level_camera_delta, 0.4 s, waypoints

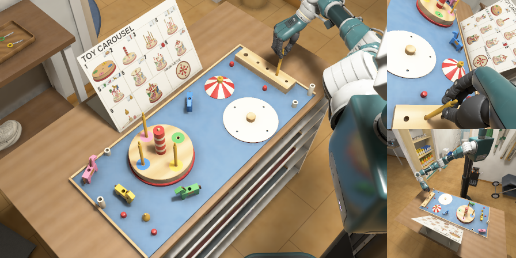R 323 1043 1039, 0 100 -6, -95 -2 -31, 0, tips 15 41 125, 24 58 126, 6 53 125, -10 40 62, -21 40 56. Base. Camera 1193, 1 83 56, 100 -1 0

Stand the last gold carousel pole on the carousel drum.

R496474497t501506498i499495499m500499499r500500499l501500499 B500500500
